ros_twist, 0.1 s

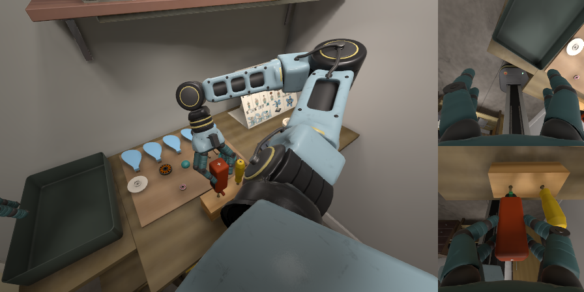R 230 -330 1001, -44 23 -87, -45 -89 0, 35, tips 19 -25 130, 19 26 131, -19 26 131, -19 -25 130. L 510 46 1079, 0 0 -100, 0 -100 0, 112, tips 19 66 131, 19 -66 131, -19 -66 131, -19 66 131. Base. Head -62 45. Camera 92 -74 1401, 33 -62 -71, -88 -47 0

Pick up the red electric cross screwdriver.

right_twist: {linear: {x: -0.001, y: 0.000, z: 0.130}, angular: {x: 0.00, y: 0.00, z: 0.00}}
right_gripper: {position: 0.020}
right_thumb: {thumb_x: 0.000, thumb_y: 0.000, thumb_z: 0.000}
right_index: {index_x: 0.000, index_y: 0.000, index_z: 0.000}
right_middle: {middle_x: 0.000, middle_y: 0.000, middle_z: 0.000}
right_ring: {ring_x: 0.000, ring_y: 0.000, ring_z: 0.000}
left_twist: {linear: {x: 0.000, y: 0.000, z: 0.000}, angular: {x: 0.00, y: 0.00, z: 0.00}}
left_gripper: {position: 0.112}
left_thumb: {thumb_x: 0.000, thumb_y: 0.000, thumb_z: 0.000}
left_index: {index_x: 0.000, index_y: 0.000, index_z: 0.000}
left_middle: {middle_x: 0.000, middle_y: 0.000, middle_z: 0.000}
left_ring: {ring_x: 0.000, ring_y: 0.000, ring_z: 0.000}
cmd_vel: {linear: {x: 0.000, y: 0.000}, angular: {z: 0.00}}
head: {pan: 0.00, tilt: 0.00}
